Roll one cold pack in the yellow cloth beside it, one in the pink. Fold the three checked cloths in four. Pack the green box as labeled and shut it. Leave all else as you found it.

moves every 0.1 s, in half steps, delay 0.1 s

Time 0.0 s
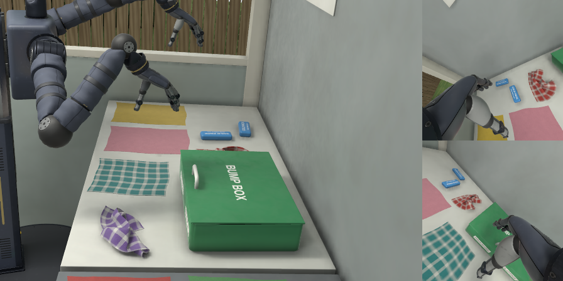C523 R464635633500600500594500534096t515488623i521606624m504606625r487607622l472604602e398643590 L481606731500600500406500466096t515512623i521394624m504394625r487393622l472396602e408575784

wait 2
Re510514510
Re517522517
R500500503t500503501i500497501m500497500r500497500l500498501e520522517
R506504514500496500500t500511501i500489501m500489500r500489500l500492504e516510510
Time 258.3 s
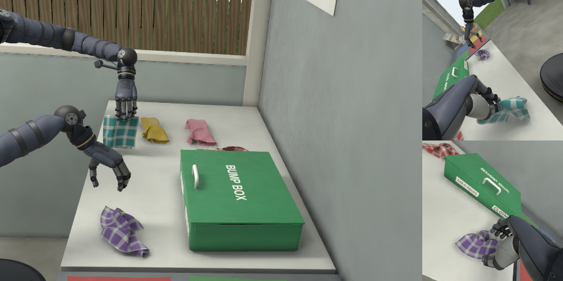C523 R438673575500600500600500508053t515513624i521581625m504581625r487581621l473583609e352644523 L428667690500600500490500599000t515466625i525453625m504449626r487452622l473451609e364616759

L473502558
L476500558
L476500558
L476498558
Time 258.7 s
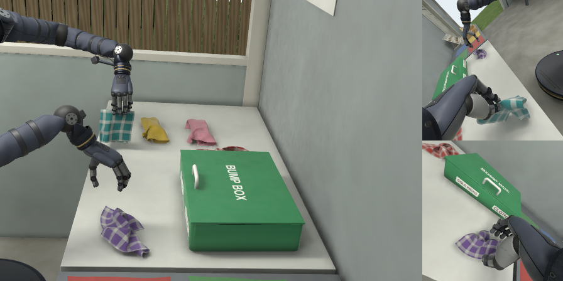C523 R438673575500600500600500508053t515513624i521581625m504581625r487581621l473583609e352644523 L422667702500600500491500600000t515466625i525453625m504449626r487452622l473451609e355614765

L477500557500502500500
L477502557e469476517
L479504558
L480504559
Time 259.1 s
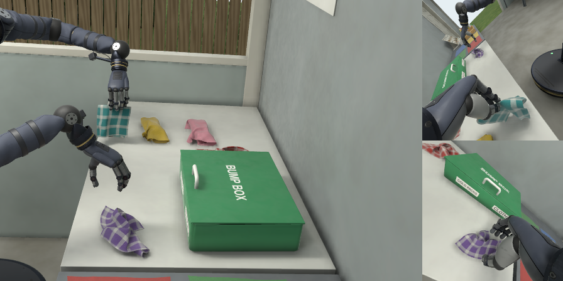C523 R438673575500600500600500508053t515513624i521581625m504581625r487581621l473583609e352644523 L417667714500600500492500600000t515466625i525453625m504449626r487452622l473451609e347610770

L477506559
L477508559
L479508558
L482508555
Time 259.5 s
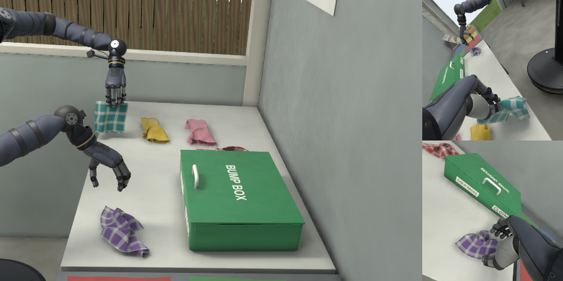C523 R438673575500600500600500508053t515513624i521581625m504581625r487581621l473583609e352643523 L413669727500600500492500600000t515466625i525453625m504449626r487452622l473451609e340606773

L484508550
L487506538
L490504527
L494502514
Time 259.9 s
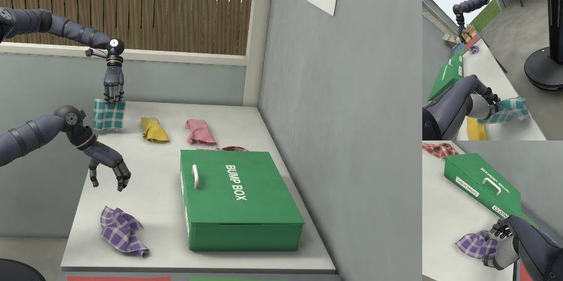C523 R438673575500600500600500508053t515513624i521581625m504581625r487581621l473583609e352643523 L409670738500600500492500600000t515466625i525453625m504449626r487452622l473451609e336604774

hold
hold
hold
hold
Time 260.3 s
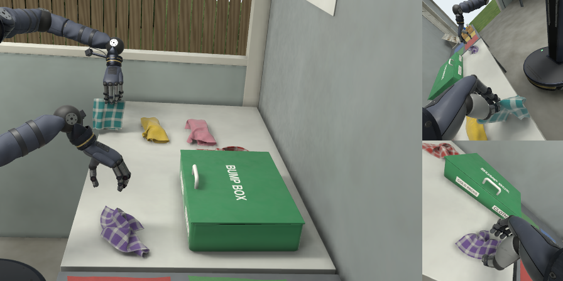C523 R438673575500600500600500508053t515513624i521581625m504581625r487581621l473583609e352643523 L409671740500600500492500600000t515466625i525453625m504449626r487452622l473451609e335603774

hold
hold
hold
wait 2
L500504497501500501500
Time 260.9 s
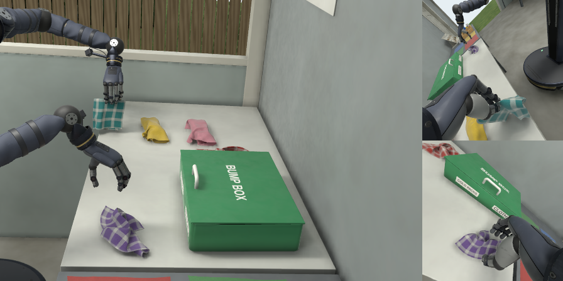C523 R438673575500600500600500508053t515513624i521581625m504581625r487581621l473583609e352643523 L409671739500600500492500600000t515466625i525453625m504449626r487452622l473451609e335603774

L501508493504500501500
L501514487507500501500
L501518484508500500500
L501522479511500500500
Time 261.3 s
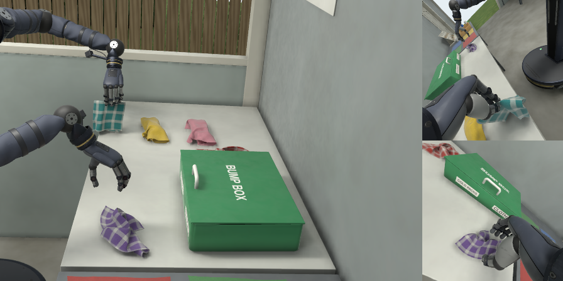C523 R438673575500600500600500508053t515513624i521581625m504581625r487581621l473583609e352643523 L409673738499600504492496600000t515466625i525453625m504449626r487452622l473451609e336604774

L501524476514500500500
L501524473514500500500
L501524470514500500500
L503526466513500501500
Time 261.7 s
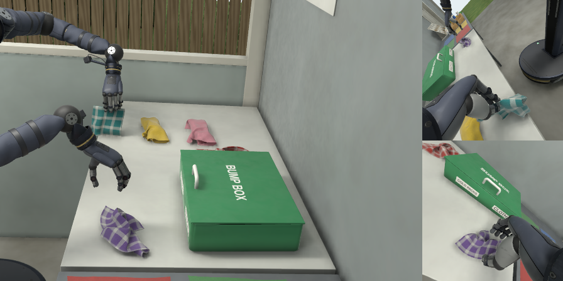C523 R438673575500600500600500508053t515513624i521581625m504581625r487581621l473583609e352643523 L409678733499599514492486599000t515466625i525453625m504449626r487452622l473451609e338606773

L503526466516500501500
L503526466516500501500
L503526466516500501500
L503528466516500501500
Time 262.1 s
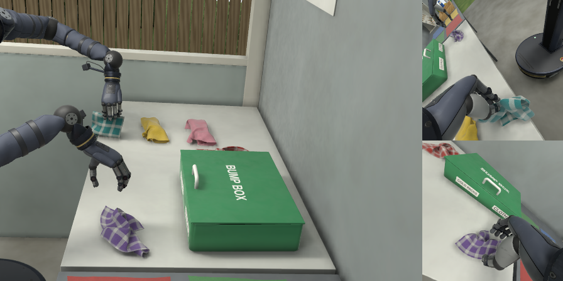C523 R438673575500600500600500508053t515513624i521581625m504581625r487581621l473583609e352643523 L410684726498597524492476597000t515466625i525453625m504449626r487452622l473451609e343610771

L503528466517500500500
L501526467518500501500
L501526467518500501500e535516482
L503526466518500501500
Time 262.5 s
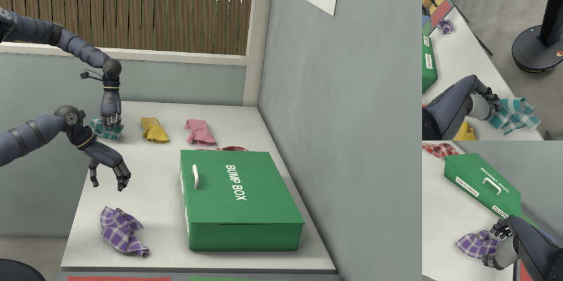C523 R438673575500600500600500508053t515513624i521581625m504581625r487581621l473583609e352643523 L410689720497593537492463593000t515466625i525453625m504449626r487452622l473451609e349615768

L504524467517500500500
L503524469517500500500
L501522470516500501500
L501520470516500501500
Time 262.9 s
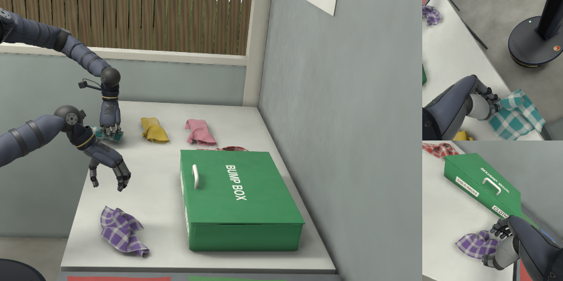C523 R438673575500600500600500508053t515513624i521581625m504581625r487581621l473583609e352644523 L411695713496587548492452587000t515466625i525453625m504449626r487452622l473451609e357619763

L503520472516500501500
L501518473516500501500
L500516477513500501500
L500512483510500501500
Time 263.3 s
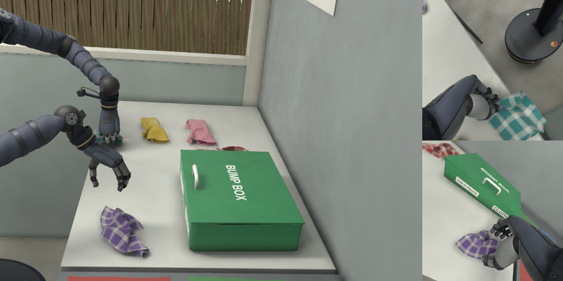C523 R438673575500600500600500508053t515513624i521581625m504581625r487581621l473583609e352644523 L411698708495581558493442581000t515466625i525453625m504449626r487452622l473451609e364624757

L500508489508500500500
hold
hold
hold
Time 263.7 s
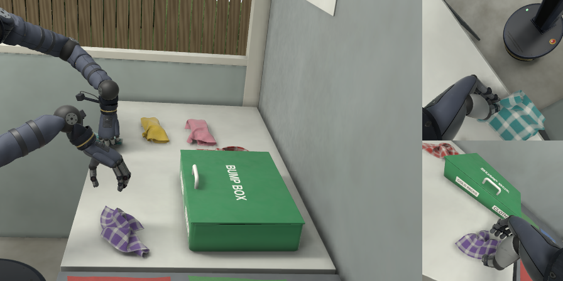C523 R438673575500600500600500508053t515513624i521581625m504581625r487581621l473583609e352644523 L412700706495579562493438578000t515466625i525453625m504449626r487452622l473451609e367626754

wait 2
L501500499500502500500
L503500497503506500500
L504500496506508500500
L506500494508510500500
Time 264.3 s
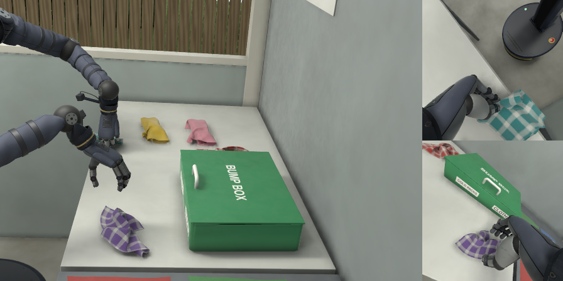C523 R438673575500600500600500508053t515513624i521581625m504581625r487581621l473583609e352644523 L412700706496578563495437578000t515466625i525453625m504449626r487452622l473451609e367626753

L507500493511512500500
L508500492511514500500
L507500493511512500500
L504500493508512500500
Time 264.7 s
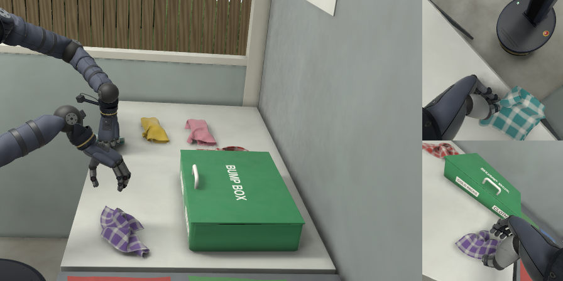C523 R438673575500600500600500508053t515513624i521581625m504581625r487581621l473583609e352644523 L414700705502573568502432573000t515466625i525453625m504449626r487452622l473451609e370627750

L503500494507510499500
L503500497504506499500
L501500499503502500500
hold
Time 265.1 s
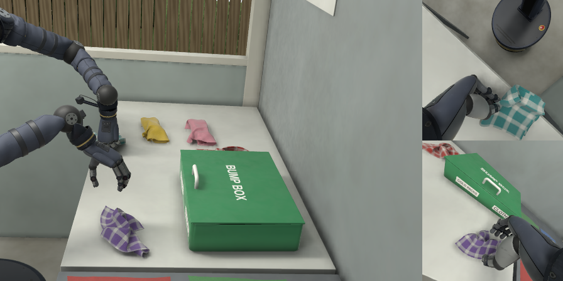C523 R438673575500600500600500508053t515513624i521581625m504581625r487581621l473583609e352644523 L415700704506570571506428569000t515466625i525453625m504449626r487452622l473451609e373627748

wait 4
L500500503
hold
hold
hold
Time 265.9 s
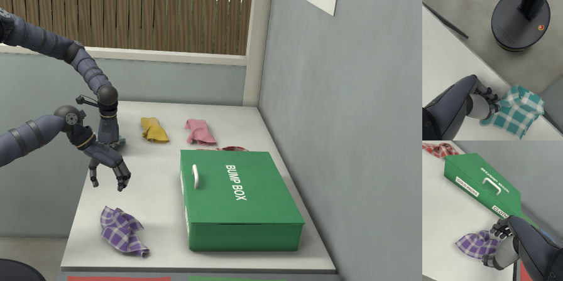C523 R438673575500600500600500508053t515513624i521581625m504581625r487581621l473583609e352644523 L415700704506569572506428569000t515466625i525453625m504449626r487452622l473451609e373627748

L500494503496500501500
L500488508492498500500
L500482514486496500500
L497476517480494500500
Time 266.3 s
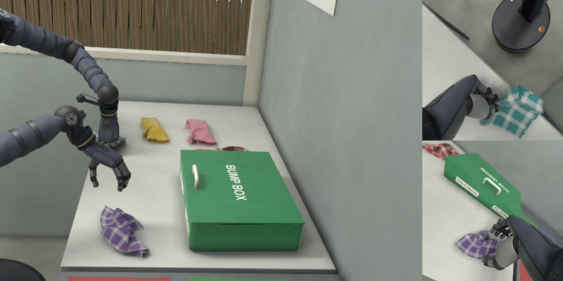C523 R438673575500600500600500508053t515513624i521581625m504581625r487581621l473583609e352644523 L415698705506571570506430571000t515466625i525453625m504449626r487452622l473451609e372626749

L499472518477494500500
L499470518476494501500
L499468516475492503500
L499468513473492501500
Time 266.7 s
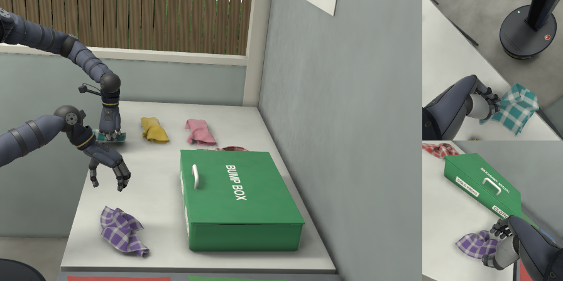C523 R438673575500600500600500508053t515513624i521581625m504581625r487581621l473583609e352644523 L414693708503582558503442582000t515466625i525453625m504449626r487452622l473451609e365622756

L499468510475494500500
L497468508475494500500
L500466506475494500500
L499466504475496500500
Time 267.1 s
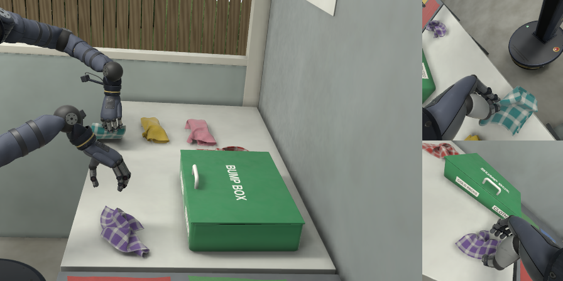C523 R438673575500600500600500508053t515513624i521581625m504581625r487581621l473583609e352644523 L414687710500591541499459591000t515466625i525453625m504449626r487452622l473451609e358618762

L499466504475496500500
L499466504475496500500
L499464501475496497500
L497464500475496497500
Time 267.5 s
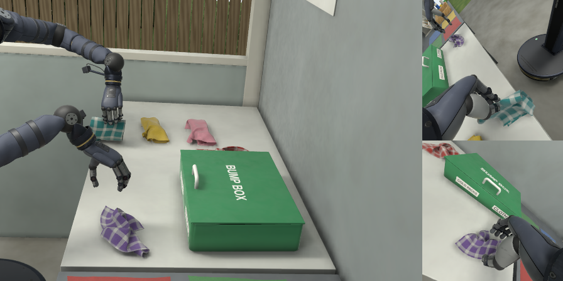C523 R438673575500600500600500508053t515513624i521581625m504581625r487581621l473583609e352644523 L413680710499597523496477597000t515466625i525453625m504449626r487452622l473451609e352615766

L499466499476496499500
L500470500477496500500
L499476499483496500500
L500482500489498500500
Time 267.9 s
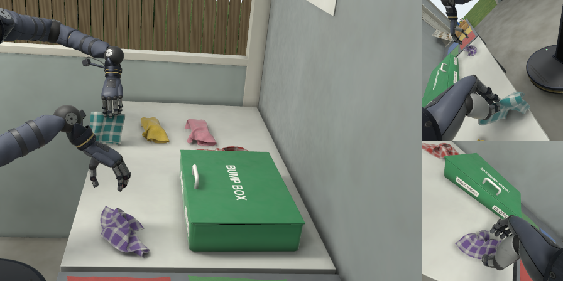C523 R438673575500600500600500508053t515513624i521581625m504581625r487581621l473583609e352644523 L413672709500600506493494600000t515466625i525453625m504449626r487452622l473451609e347612769

L499490499493500501500
hold
hold
hold
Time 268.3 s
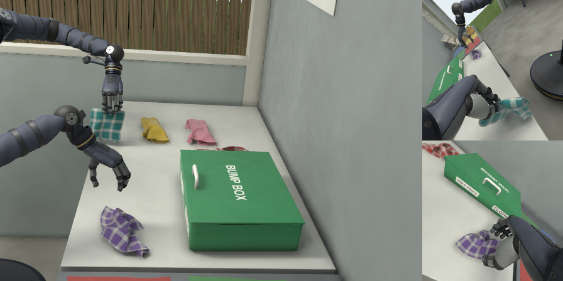C523 R438673575500600500600500508053t515513624i521581625m504581625r487581621l473583609e352644523 L413670708500600500492500600000t515466625i525453625m504449626r487452622l473451609e346611770

hold
hold
hold
hold
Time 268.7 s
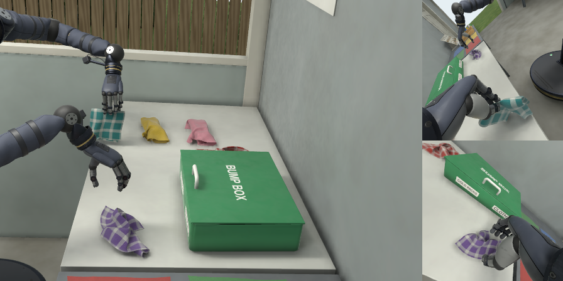C523 R438673575500600500600500508053t515513624i521581625m504581625r487581621l473583609e352644523 L413670709500600500492500600000t515466625i525453625m504449626r487452622l473451609e346611770

hold
hold
hold
hold
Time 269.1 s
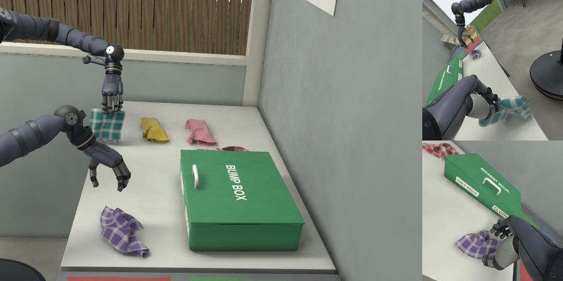C523 R438673575500600500600500508053t515513624i521581625m504581625r487581621l473583609e352644523 L413670709500600500492500600000t515466625i525453625m504449626r487452622l473451609e346611770

hold
hold
hold
hold
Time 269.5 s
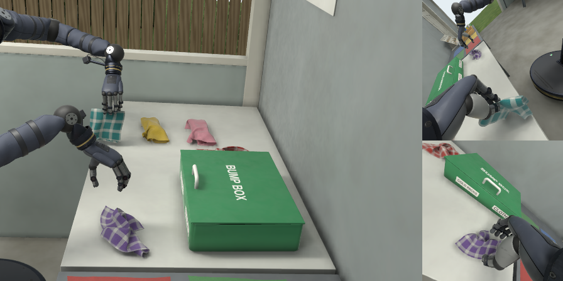C523 R438673575500600500600500508053t515513624i521581625m504581625r487581621l473583609e352644523 L413670709500600500492500600000t515466625i525453625m504449626r487452622l473451609e346611770

hold
hold
hold
hold
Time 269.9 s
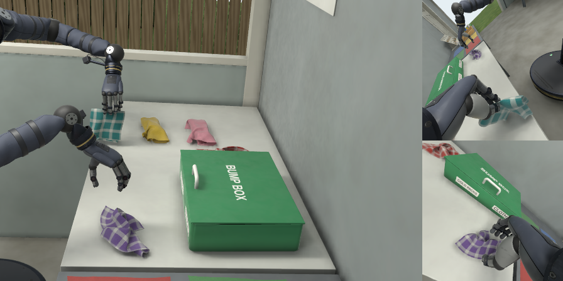C523 R438673575500600500600500508053t515513624i521581625m504581625r487581621l473583609e352644523 L413670709500600500492500600000t515466625i525453625m504449626r487452622l473451609e346611770

hold
L500504503497500500500
L500510506494500500500
L499516510490500499500
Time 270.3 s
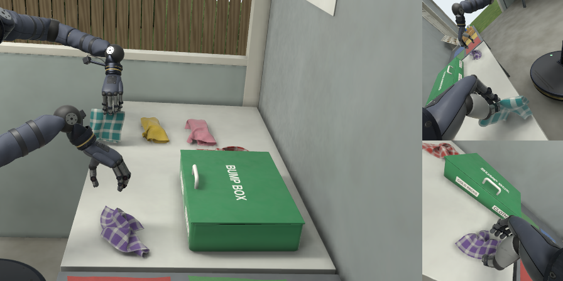C523 R438673575500600500600500508053t515513624i521581625m504581625r487581621l473583609e352644523 L413671709500600499492501600000t515466625i525453625m504449626r487452622l473451609e346612770

L499520513487500499500
L499524518486500497500e487498504
L497528523484500499500
L499528527482500499500
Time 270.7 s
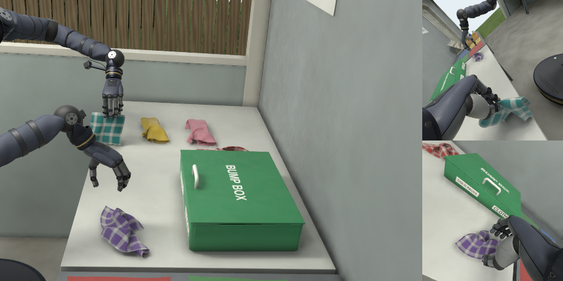C523 R438673575500600500600500508053t515513624i521581625m504581625r487581621l473583609e352644523 L413675712501599489492511599000t515466625i525453625m504449626r487452622l473451609e344612770

L497530528482500499500
L497530531482500499500
L497530531482500499500
L497530531482500499500
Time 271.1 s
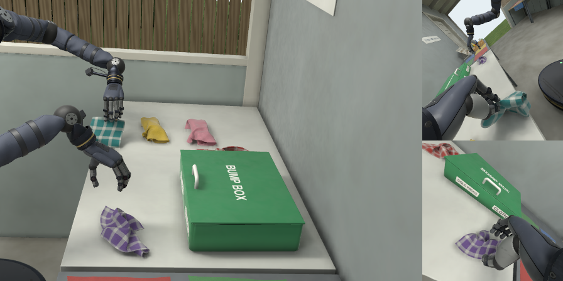C523 R438673575500600500600500508053t515513624i521581625m504581625r487581621l473583609e352644523 L412681717502597476492524597000t515465625i525453625m504449626r487452622l473451609e342614770

L497530531482500499500
L497530531483500497500
L497530531484500499500
L496530533483500500500
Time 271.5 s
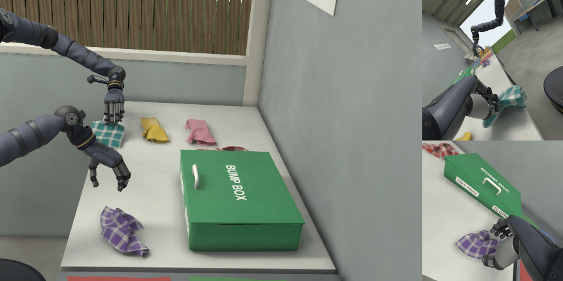C523 R438673575500600500600500508053t515513624i521581625m504581625r487581621l473583609e352644523 L412688724504593463492537593000t515465625i525453625m504449626r487452622l473451609e341619769

L497530531482500499500
L497528531482500499500
L497526528484500499500
L499524527486500500500
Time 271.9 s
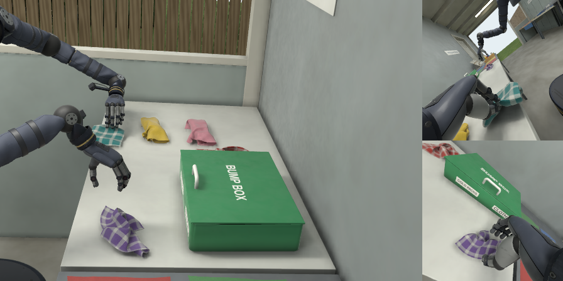C523 R438673575500600500600500508053t515513624i521581625m504581625r487581621l473583609e352644523 L411693730504587451493549587000t515465625i525453625m504449626r487452622l473451609e343625766

L499524527486500500500e520542472
L499520524487500499500e521542470
L497520520489500500500e523534469
L499514516492500500500
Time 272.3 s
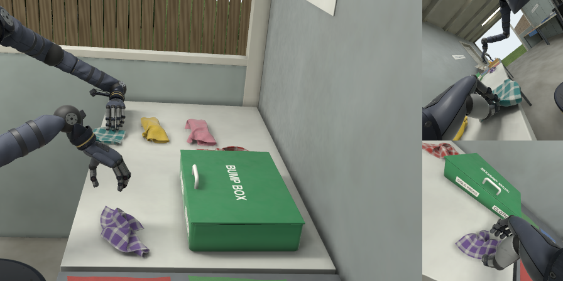C523 R438673575500600500600500508053t515513624i521581625m504581625r487581621l473583609e352644523 L411698735505581442493558581000t515465625i525453625m504449626r487452622l473451609e347633760

L499510510494500500500
L499504504497500500500
hold
hold
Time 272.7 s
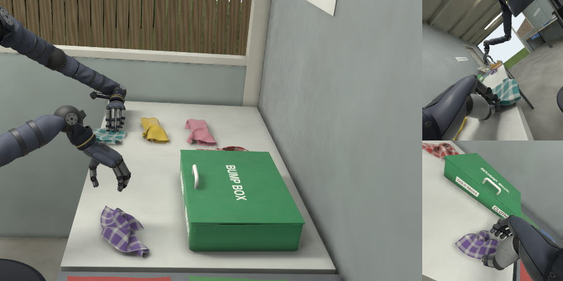C523 R438673575500600500600500508053t515513624i521581625m504581625r487581621l473583609e352643523 L411699737505579439493562579000t515465625i525453625m504449626r487452622l473451609e351637756

L501498501
L500498503t502481493i496505498m500502498r500496500l499496500
L500496503t500495497i497493500m500493499r500489500l499490501
L499496504t500505499i497483501m500486500r500484501l499484500
L500494506t501508500i498482500m501486500r501489500
